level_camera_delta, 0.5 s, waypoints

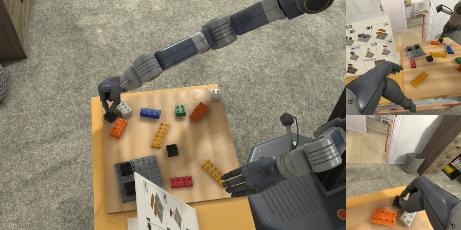R -206 1047 784, -14 97 -22, -84 0 55, 0, tips 14 41 123, 18 52 126, 6 44 67, -10 42 60, -21 40 54. L 188 984 523, -16 91 39, 92 0 38, 96, tips 15 12 123, 21 -106 124, 4 -106 125, -13 -107 122, -28 -104 102. Base. Camera 1103, 0 81 59, 100 0 0

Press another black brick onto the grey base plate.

R501502499500500500500t500503499i500498499m500500500r500500500l500500501 L500500500 B500500500
